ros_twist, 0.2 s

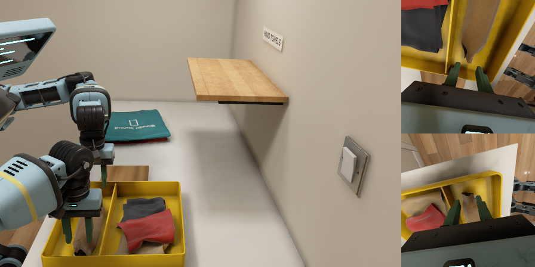R 489 -301 78, 0 1 -100, -100 0 0, 36. L 491 -60 79, 1 1 -100, -100 0 -1, 36. Base. Camera 669 -1016 661, 12 91 -40, 99 -11 5

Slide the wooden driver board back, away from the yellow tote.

right_twist: {linear: {x: -0.002, y: -0.013, z: 0.070}, angular: {x: 0.00, y: 0.00, z: 0.00}}
right_gripper: {position: 0.039}
left_twist: {linear: {x: -0.002, y: 0.009, z: 0.068}, angular: {x: 0.00, y: 0.00, z: 0.00}}
left_gripper: {position: 0.036}
cmd_vel: {linear: {x: 0.000, y: 0.000}, angular: {z: 0.00}}
